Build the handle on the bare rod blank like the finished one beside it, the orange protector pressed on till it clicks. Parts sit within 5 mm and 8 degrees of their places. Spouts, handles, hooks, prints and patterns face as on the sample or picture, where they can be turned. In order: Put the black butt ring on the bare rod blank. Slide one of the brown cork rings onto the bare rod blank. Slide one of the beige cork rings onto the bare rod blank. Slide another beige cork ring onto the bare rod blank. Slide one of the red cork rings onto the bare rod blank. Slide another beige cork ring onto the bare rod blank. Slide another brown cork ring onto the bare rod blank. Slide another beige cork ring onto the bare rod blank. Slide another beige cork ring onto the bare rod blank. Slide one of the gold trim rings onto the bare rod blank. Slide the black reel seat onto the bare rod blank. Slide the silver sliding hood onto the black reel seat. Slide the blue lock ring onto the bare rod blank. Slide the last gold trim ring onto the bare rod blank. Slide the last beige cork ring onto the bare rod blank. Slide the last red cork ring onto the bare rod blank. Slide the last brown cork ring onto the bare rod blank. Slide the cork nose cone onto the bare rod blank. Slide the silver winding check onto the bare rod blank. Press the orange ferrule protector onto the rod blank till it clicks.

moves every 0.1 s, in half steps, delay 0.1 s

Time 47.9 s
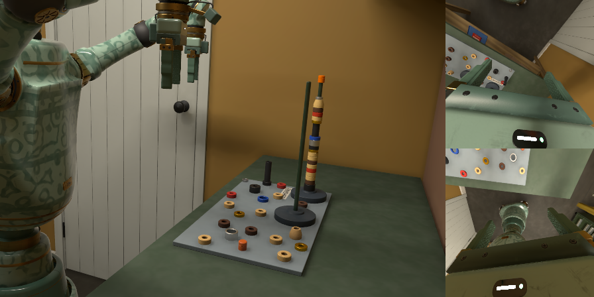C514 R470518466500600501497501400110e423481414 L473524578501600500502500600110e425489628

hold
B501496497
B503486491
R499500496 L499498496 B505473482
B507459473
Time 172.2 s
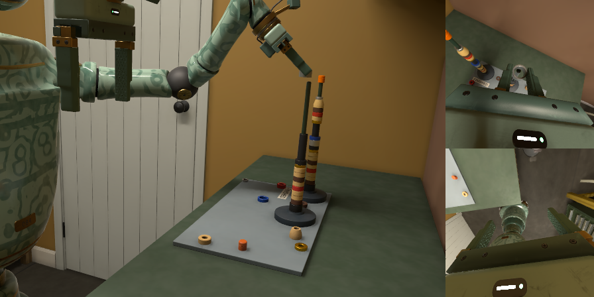C514 R457518384500600501472501404110e398481346 L549509500572569492489500401028e469523536

L506550500
L498574501e493558519
L500590500
L499598498
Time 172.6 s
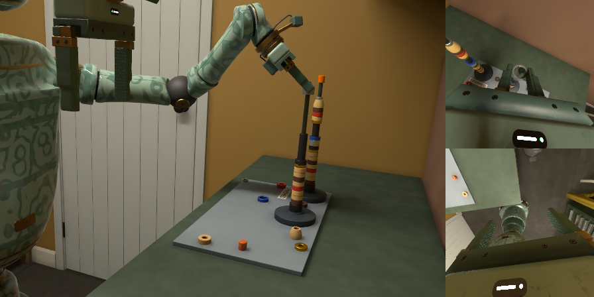C514 R456518385500600501472501404110e398481346 L551521500573568492489500401028e468529537

L497594500
L497578500
L498558501
L499538498
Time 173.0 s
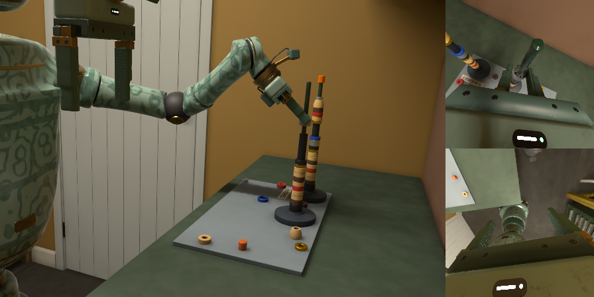C514 R456518385500600501472501404110e398481346 L551539500573568492489500401028e465541542

L498522501
L498510501
hold
hold
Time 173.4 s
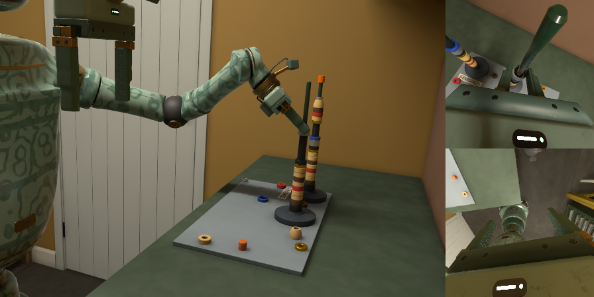C514 R456518385500600501472501404110e398481346 L551544500573568492489501401028e464544543

hold
L500506500
L498518501
L498532501
L499542498
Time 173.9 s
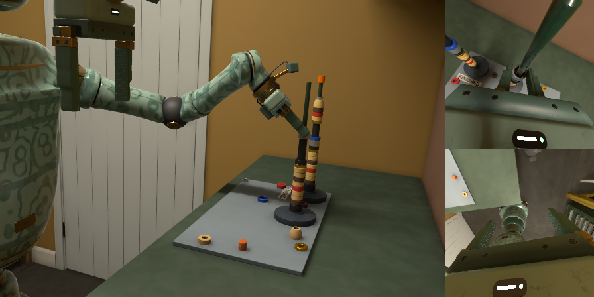C514 R456518384500600501472501404110e398481346 L551547500573568493489501401028e463545544

L499552498
L497558500
L498548501
L501530502
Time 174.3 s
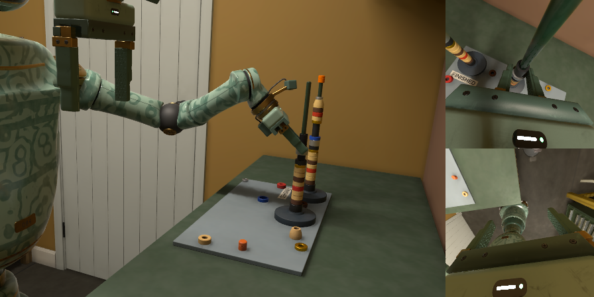C514 R456518385500600501472501404110e398481346 L551558499573568492489501401028e460551546

L500512500498500501500
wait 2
L500504500501500502500
hold
L500502500501500502517
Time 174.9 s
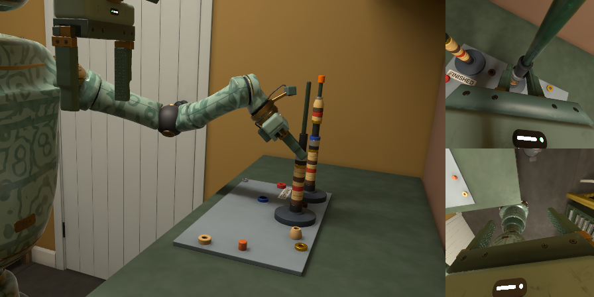C514 R456518385500600501472501404110e398481346 L551560499573568492489500401028e460551546

hold
L500498500
hold
L493496501500500500505
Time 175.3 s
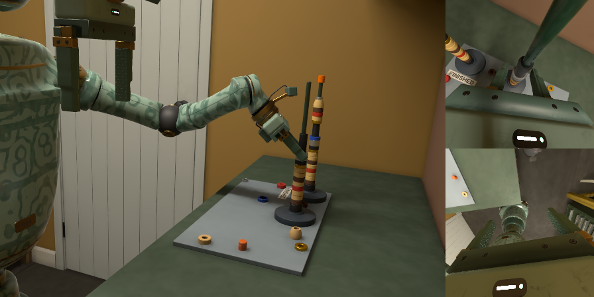C514 R457518385500600501472501404110e398481346 L551560499572569493489501401045e460551545

L478500505
L459506514
L445524528499502498500
L441542542
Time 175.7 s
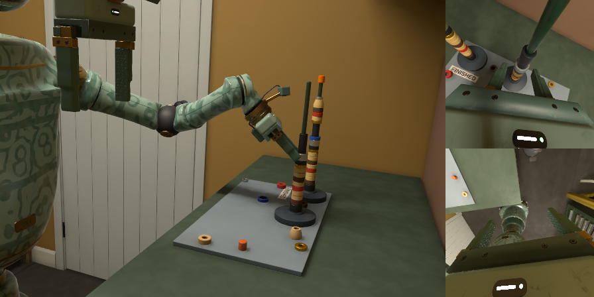C514 R457518384500600501472501404110e398481346 L545561501572569493489501401050e458552549

L446558554
L457564560
L465570567e436508564
L470570570
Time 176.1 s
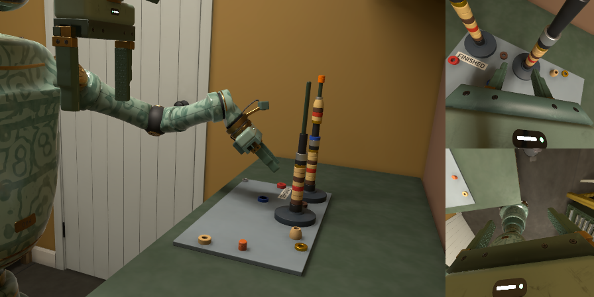C514 R456518385500600501472501404110e398481346 L535573512573568492488501401050e447555563

L477566569500498500500
L483560564
L490550550
L493538535
